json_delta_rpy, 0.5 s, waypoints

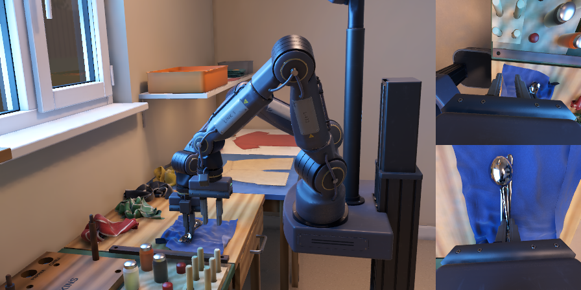R 460 165 784, 0 0 -100, -100 -7 0, 5. L 348 291 882, 0 0 -100, 100 0 0, 28. Base. Camera 41 1355 1353, 25 -94 -23, -97 -25 -4

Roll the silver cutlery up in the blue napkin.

{"right": {"position": {"x": -0.7, "y": 0.1, "z": 1.1}, "rotation": {"roll": 0.2, "pitch": 0.7, "yaw": -0.4}, "grip": 0.14}, "left": {"position": {"x": 0.0, "y": 0.1, "z": 0.0}}, "base": {"forward": 0.0, "left": -0.1, "turn_left": 0.0}}
